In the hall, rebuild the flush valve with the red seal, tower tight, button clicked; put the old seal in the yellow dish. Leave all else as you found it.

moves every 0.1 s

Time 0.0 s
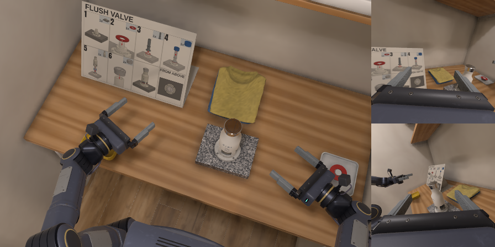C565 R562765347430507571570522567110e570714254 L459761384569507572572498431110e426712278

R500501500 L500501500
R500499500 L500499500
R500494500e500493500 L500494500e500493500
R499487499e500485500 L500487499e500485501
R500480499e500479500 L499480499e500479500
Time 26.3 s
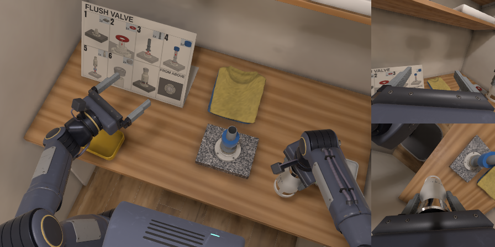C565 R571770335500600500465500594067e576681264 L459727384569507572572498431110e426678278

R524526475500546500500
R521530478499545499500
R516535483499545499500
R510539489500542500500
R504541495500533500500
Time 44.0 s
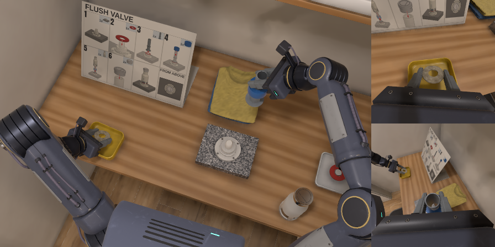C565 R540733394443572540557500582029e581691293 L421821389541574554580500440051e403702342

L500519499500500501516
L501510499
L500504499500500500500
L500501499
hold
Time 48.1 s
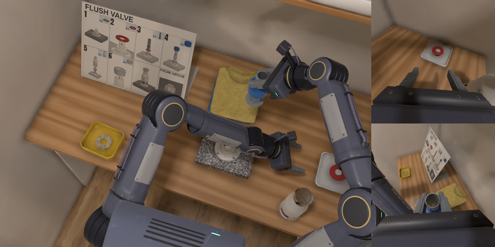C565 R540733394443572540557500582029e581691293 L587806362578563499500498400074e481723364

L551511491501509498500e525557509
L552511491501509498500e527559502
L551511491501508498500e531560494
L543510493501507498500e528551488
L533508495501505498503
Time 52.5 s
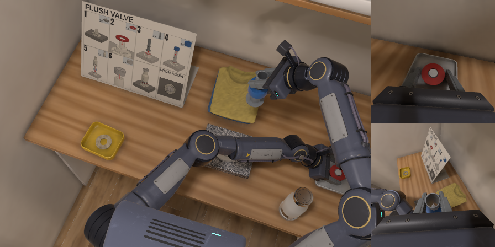C565 R540733394443572540557500582029e581691293 L624826356578560484481500402061e503769357

hold
L499500500500500500496
hold
L500500499500500500496
hold
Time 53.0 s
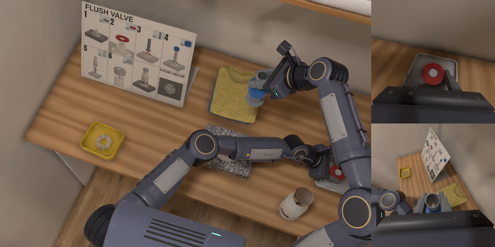C565 R540733394443572540557500582029e581691293 L624825356578560484481500402057e503769357

L499501499500500500496
L499501500500500500505
hold
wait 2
L499487499
L496473500
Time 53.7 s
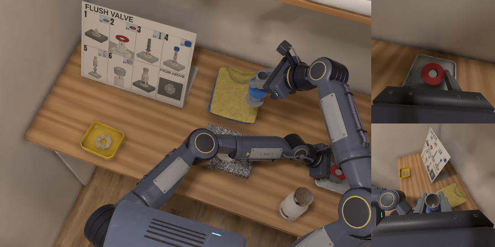C565 R540733394443572540557500582029e581691293 L624822357578560484481500402057e503768357

L484464503
L470467505500499500500
L457477509500498500500e462460526
L449487510500498500500e457463524
L446493510
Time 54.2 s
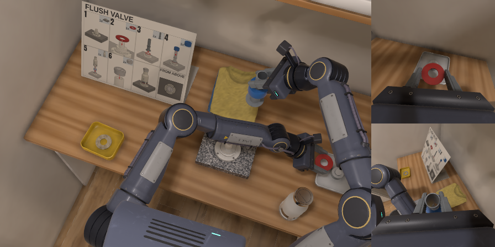C565 R540733394443572540557500582029e581691293 L604809361579560487484500401057e487748369

L445494510500499500500
L447494510500498500500
L446494510500498500500
L448494510499498500500
L446494511
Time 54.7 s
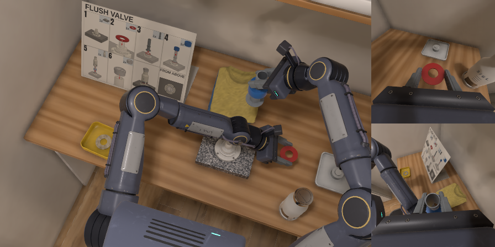C565 R540733394443572540557500582029e581691293 L579806366579560490487500401057e462736375

L448494510500498500500
L448493510e450489499
L447494510500498500500e447495497
L446494510
L447495510500499500500
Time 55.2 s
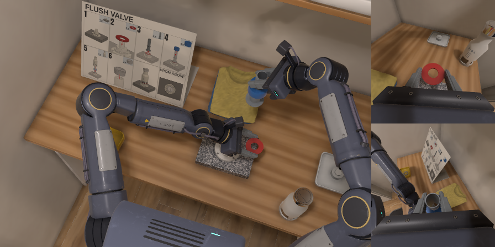C565 R540733394443572540557500582029e581691293 L550802372580560493491500400057e434732375

L447497510500499500500
L447500510500499500500
L448503510
L457505508e454518482
L466505507e465514484
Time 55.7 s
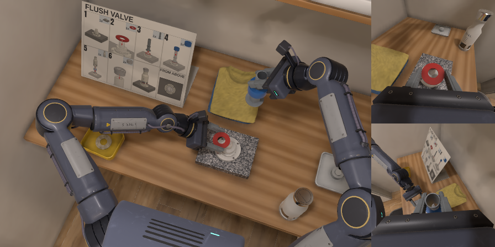C565 R540733394443572540557500582029e581691293 L522803377580560494492500400057e404741367

L481503503500500500500e483508491
Le494503497
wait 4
L500501499
L501501499
hold
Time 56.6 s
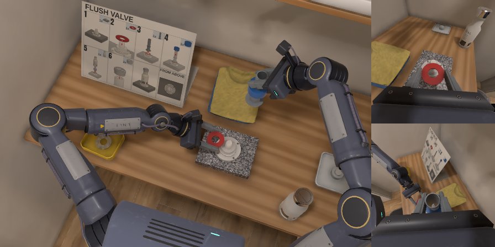C565 R540733394443572540557500582029e581691293 L519803378580560494492500400057e400743365

hold
hold
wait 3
L509501498
L520502498
L525502498
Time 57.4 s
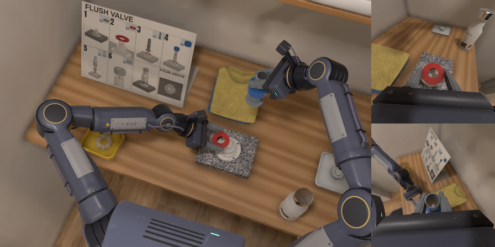C565 R540733394443572540557500582029e581691293 L525804378580560493492500400057e404742367

L523503497
L515506498
L507510498
L502511499
L501512499
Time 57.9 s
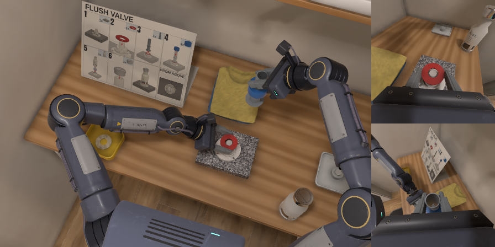C565 R540733394443572540557500582029e581691293 L530808377580560494492500400057e412743371

L500513499
L499515499
L499515499
L499514499500500500515
L499509499
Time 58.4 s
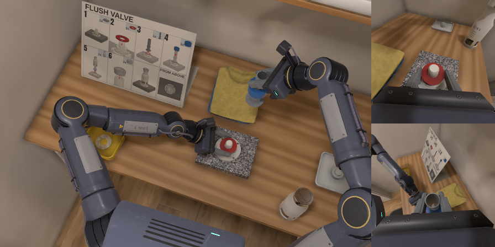C565 R540733394443572540557500582029e581691293 L530815377580560494492500400057e412748372

hold
hold
hold
hold
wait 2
L493493500
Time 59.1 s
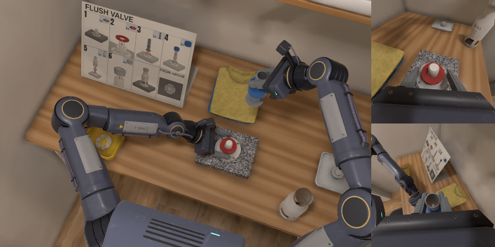C565 R540733394443572540557500582029e581691293 L530815377580560494492500400072e412748372

L484485501
L472479501
R498502498 L465477502
R494513494 L460479502500500499500e460500473
R490526490 L457482502500500498500
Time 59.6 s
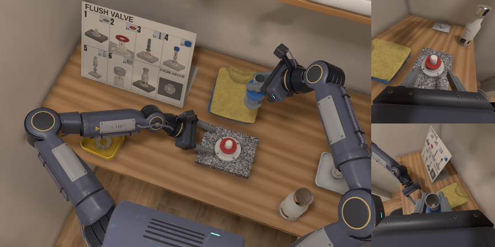C565 R539735393443572540557500582029e581691292 L515805378580560494493500400072e396746362

R485537485 L456484502500500498500
R482545482 L457485502500500498500
R481549481 L464487501
R481550481 L473491501
R482550481 L486496500500501499500
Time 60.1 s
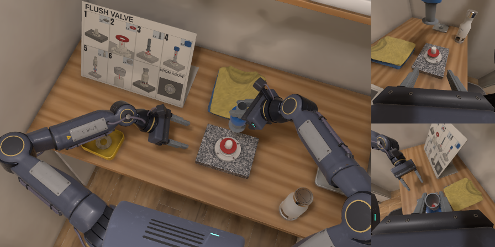C565 R528762384443572540557500582029e583691291 L494797380582558494493500400072e379750346

R484549483e508510510 L496499500
R489547489e511514515
R495543494
R499532497
R500522498 L500501499
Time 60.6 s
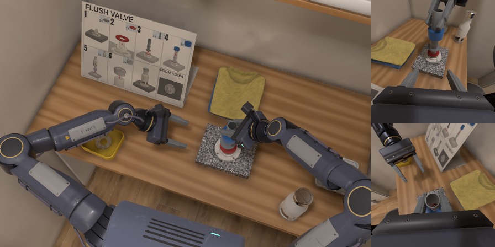C565 R524783380443572540557500582029e588698298 L494796380582557494492500400072e378751345

R500515499
R500514499
R498515499
R498513499
R498508499
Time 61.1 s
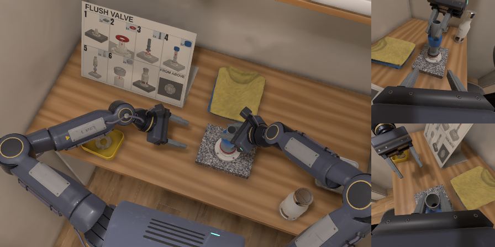C565 R525790380444573540558499582029e589701302 L494797380582557494492500400072e378751345

hold
hold
R498501499500500501527
hold
hold
hold
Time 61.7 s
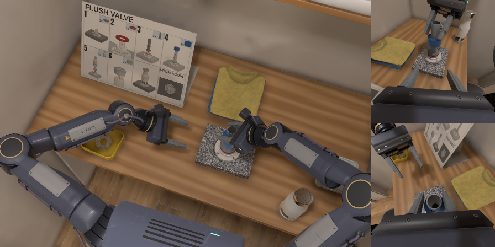C565 R524790380444572540557500582053e589702302 L493797380582557494492500400072e378751345

hold
hold
R501498498
R505489496
R510478492
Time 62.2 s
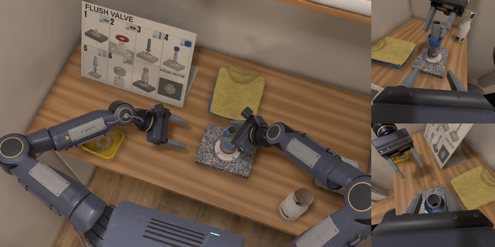C565 R526787379443572540558500582056e589701301 L493797380582557494492500400072e378751345

R517469486499500499500
R524468479497500497506
R530479471495500492500
R535492464492500488511e487479465
R538500460490500486500
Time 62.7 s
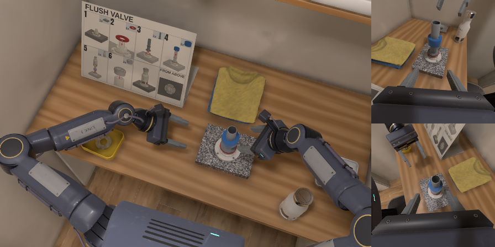C565 R539776367451580535558499582067e585689282 L493797380582557494492500400072e378751345

R540503459489500486506
R539503459489499485500
R539503459489499485505
R540503458489500485500
R540503459489500485505
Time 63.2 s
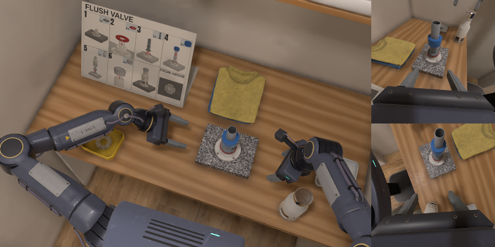C565 R562777344477596516558500582083e577682267 L493796380582557494492500400072e378751345

R539503459489500485500
R539502460489500485503
R534502465490500487500
R526502473493500490500
R515501484496500494500
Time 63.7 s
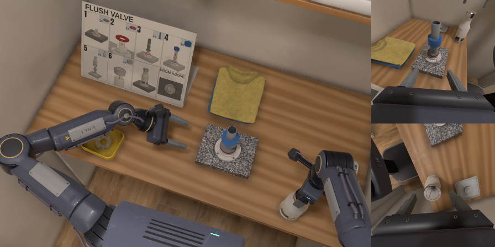C565 R579777326499600501558500582086e573680259 L494796380582557494492500400072e378751345

R505501494
hold
hold
hold
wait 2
R500512499
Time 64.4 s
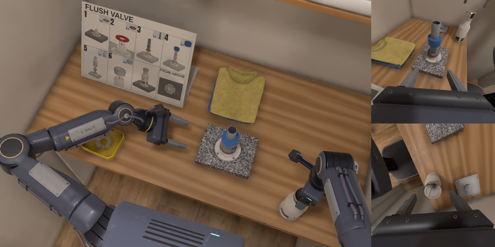C565 R579777326500600500558500582086e572680259 L493796380582557494492500400072e378751345

R500524498
R500536498
R500543499
R499542499
R499537499e517511523
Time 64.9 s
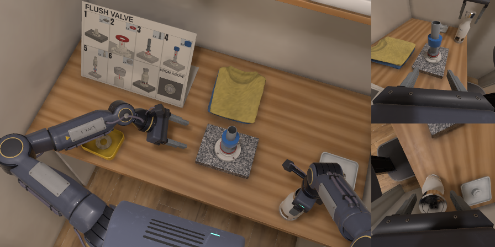C565 R579797326500600500558500582086e579683269 L494796380582557494492500400072e378751345

R500528499
R500520499
R500509499
hold
R500501500
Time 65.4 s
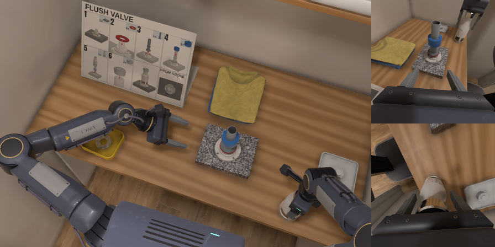C565 R579804326500600500558500582086e583686275 L494796380582557494492500400072e378751345

R500501500500500500460
R500501500500500500460
R500500499500500500460
R499500499500500500460
R500501499500500500490
R500501499500500500490
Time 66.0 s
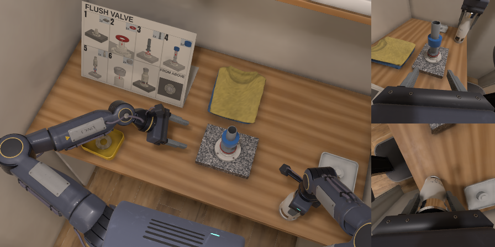C565 R579804326500600500558500582067e583686275 L494796380582557494492500400072e378751345

R500501499500500500490
hold
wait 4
R500493500
R500484500500498500500
R500475499500491500500
